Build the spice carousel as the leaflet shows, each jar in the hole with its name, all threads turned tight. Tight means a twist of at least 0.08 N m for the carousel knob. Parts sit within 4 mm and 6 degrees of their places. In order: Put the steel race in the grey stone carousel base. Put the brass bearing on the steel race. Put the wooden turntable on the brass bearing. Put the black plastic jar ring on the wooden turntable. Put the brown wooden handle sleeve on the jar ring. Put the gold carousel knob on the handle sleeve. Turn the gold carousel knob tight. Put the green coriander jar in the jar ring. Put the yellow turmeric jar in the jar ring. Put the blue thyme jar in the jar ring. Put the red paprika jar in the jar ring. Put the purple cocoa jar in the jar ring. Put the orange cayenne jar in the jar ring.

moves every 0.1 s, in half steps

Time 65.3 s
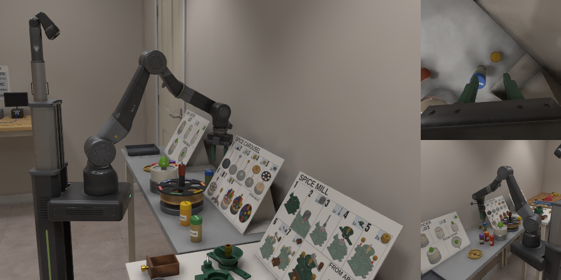C513 R513630705500600500590500457047e438515689

R528594511
R522572509
R513546504
R506526502
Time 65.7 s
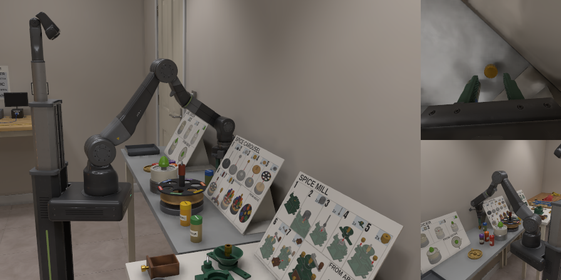C513 R517644706500600500590500457047e449524694

R502510501
hold
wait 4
R497498497
hold
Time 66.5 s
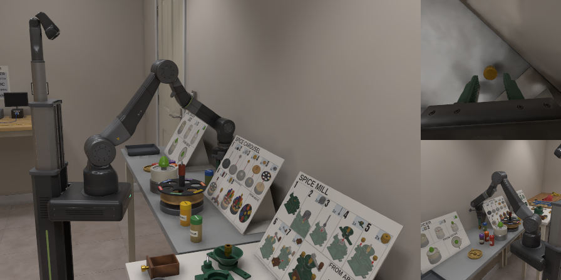C513 R517645706501600500590499457047e449524694

hold
R499498497
hold
R498500499
R496516499
R496532499499500502500
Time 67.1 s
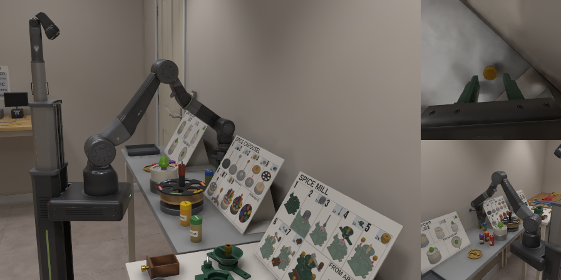C513 R517647706501600500590499457047e450525694

R496538499
R498534499
R499524497
R499514497
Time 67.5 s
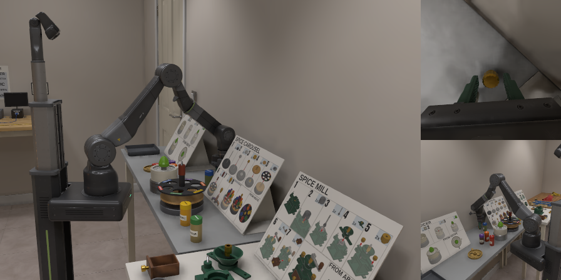C513 R517654706500600500590500457047e454529696

hold
R498500499
R498498499500500500460
R498498499500500500460
R498498499502500501460
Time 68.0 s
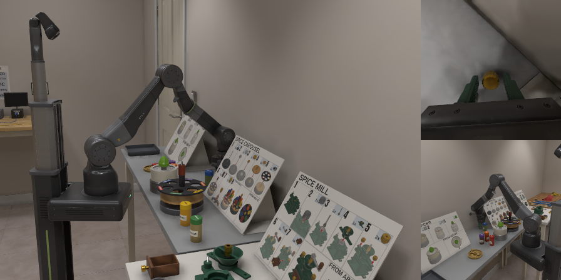C513 R517655706500600500590500457047e454529696

hold
R499498497500500500463
hold
hold
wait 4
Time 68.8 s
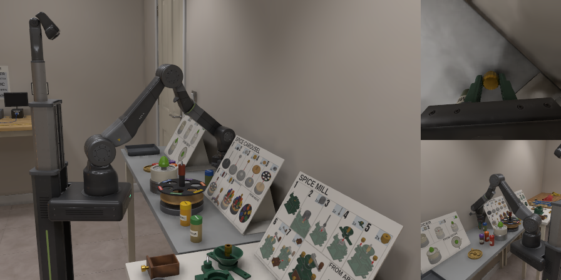C513 R517655706499600500590501457031e454529696

R498476499501498498500
R498448499501494498500
R497424497500482500500
R496408494500470500500
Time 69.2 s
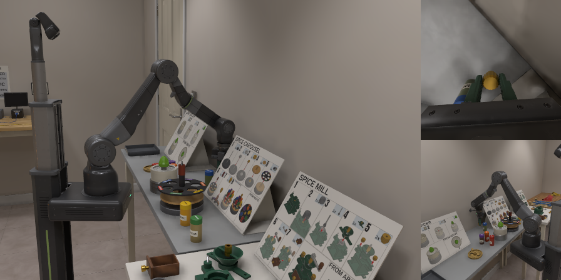C513 R517643706500600500594500466031e449524694

R492394491500462500500
R488388486500456500500
R481390473500450500500
R472396462500448500500
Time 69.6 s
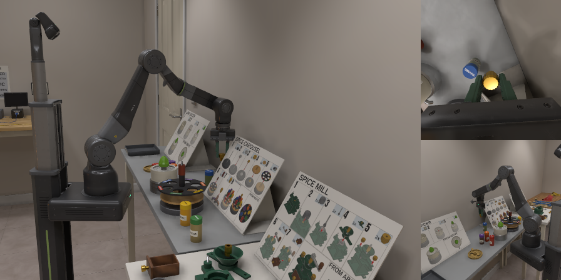C513 R514619702500600500600500501031e437514687

R462406448498450499500
R454420435498450499500
R445438421500452500500
R440458413500458500500
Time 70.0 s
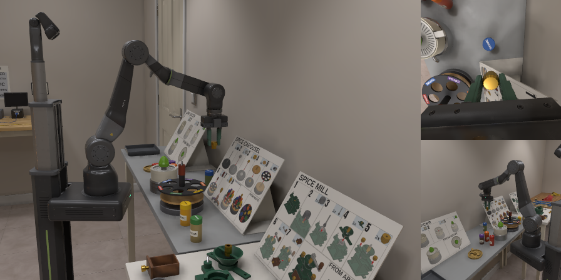C513 R503603686501600500593499538031e422505678

R435476408500464500500
R434488405499466502500
R434496405499468502500
R434498405498470499500
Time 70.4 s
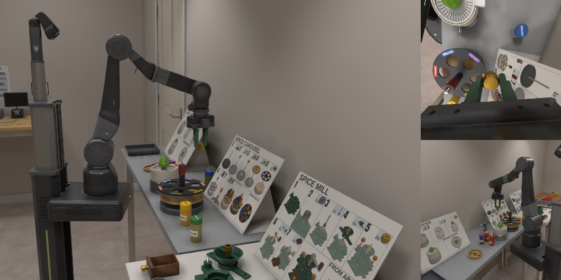C513 R490601668500600501582499558031e408500669

R433500407498472499500
R436500412498474499500
R450500427498478499500
R463500446499484502500
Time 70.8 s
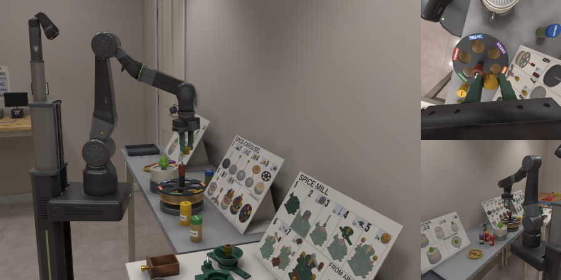C513 R476601648501600500567499574031e396498665

R477500467499492502500
R488500484498496499500
R496500494
hold
hold
